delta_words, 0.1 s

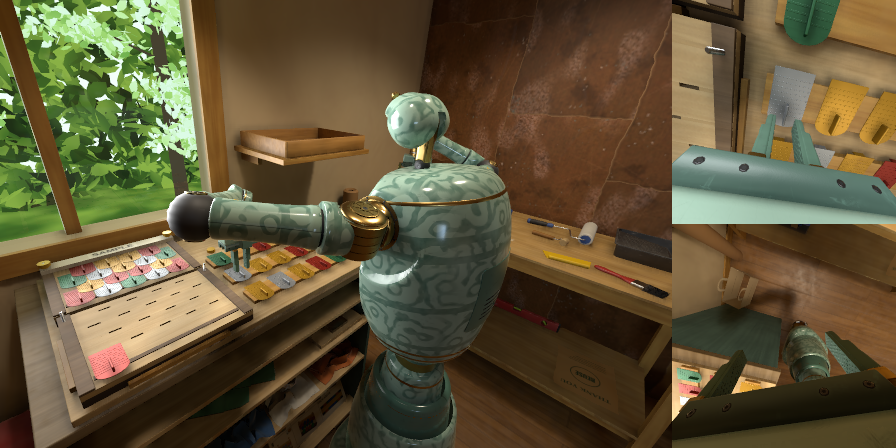R 344 326 1224, -1 100 0, 97 1 -24, 110. L -260 497 791, 0 100 -2, 70 1 72, 24. Base. Camera 567, 2 40 92, 100 -6 0

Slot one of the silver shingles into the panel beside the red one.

R right 0 L down 8 away 1 ccw 1 B500500500
